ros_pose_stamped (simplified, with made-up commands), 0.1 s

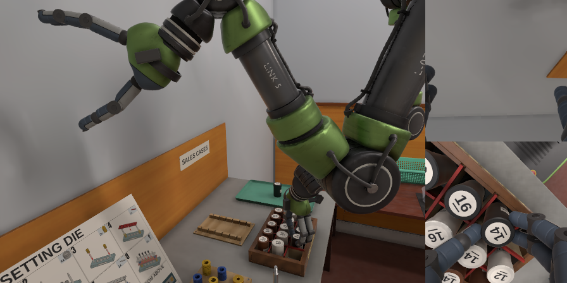R 325 -23 71, -2 2 -100, -71 70 3, 27, tips 0 -23 145, 12 22 146, -12 22 146. L 559 469 600, 88 46 -13, -11 -6 -99, 126, tips 0 75 145, 12 -74 147, -12 -74 147. Base. Camera 201 748 604, 44 -86 -28, -90 -44 -6
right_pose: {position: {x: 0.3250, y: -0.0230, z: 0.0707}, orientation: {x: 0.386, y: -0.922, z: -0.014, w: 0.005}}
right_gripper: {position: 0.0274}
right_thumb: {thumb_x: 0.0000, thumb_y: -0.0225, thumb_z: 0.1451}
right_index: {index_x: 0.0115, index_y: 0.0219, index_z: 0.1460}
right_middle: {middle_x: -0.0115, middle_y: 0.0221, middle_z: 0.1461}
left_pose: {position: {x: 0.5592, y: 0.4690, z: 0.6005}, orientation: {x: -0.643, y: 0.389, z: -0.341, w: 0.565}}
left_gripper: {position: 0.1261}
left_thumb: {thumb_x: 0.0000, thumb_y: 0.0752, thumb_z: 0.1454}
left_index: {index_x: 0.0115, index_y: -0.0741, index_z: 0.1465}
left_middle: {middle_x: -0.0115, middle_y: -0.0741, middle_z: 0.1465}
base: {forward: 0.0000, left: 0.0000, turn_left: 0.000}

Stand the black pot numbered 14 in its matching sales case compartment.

right_pose: {position: {x: 0.3249, y: -0.0232, z: 0.0658}, orientation: {x: 0.386, y: -0.922, z: -0.014, w: 0.004}}
right_gripper: {position: 0.0284}
right_thumb: {thumb_x: 0.0000, thumb_y: -0.0240, thumb_z: 0.1451}
right_index: {index_x: 0.0115, index_y: 0.0234, index_z: 0.1460}
right_middle: {middle_x: -0.0115, middle_y: 0.0237, middle_z: 0.1461}
left_pose: {position: {x: 0.5589, y: 0.4689, z: 0.6007}, orientation: {x: -0.643, y: 0.389, z: -0.341, w: 0.565}}
base: {forward: 0.0002, left: 0.0002, turn_left: 0.000}
